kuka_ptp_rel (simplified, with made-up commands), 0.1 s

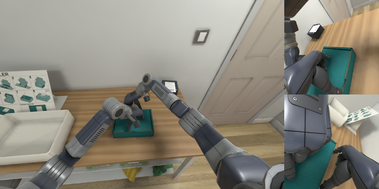R joints 2 63 -48 36 76 -76 -69, 597 11 65, -3 0 -100, 3 100 0, 71, tips 15 -11 123, 16 106 123, 6 43 74, -10 40 66, -22 40 59. L joints 19 40 -60 94 35 -79 2, 477 -12 84, -4 4 -100, -67 74 6, 66, tips 12 8 122, 16 -104 124, 6 -44 74, -10 -40 66, -21 -39 60. Torso joints 588. Base. Camera 117 -9 653, 72 -7 -69, -10 -99 0

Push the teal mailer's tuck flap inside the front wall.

R: PTP_REL {A1 -0.03, A2 0.03, A3 0.03, A4 -0.11, A5 0.02, A6 0.00, A7 -0.07}
R: GRIP(71.2)
L: PTP_REL {A1 -0.04, A2 0.03, A3 0.01, A4 -0.06, A5 0.01, A6 0.01, A7 0.00}
L: GRIP(67.8)
L: SET_thumb({thumb_x 1.2, thumb_y 1.5, thumb_z 0.0})
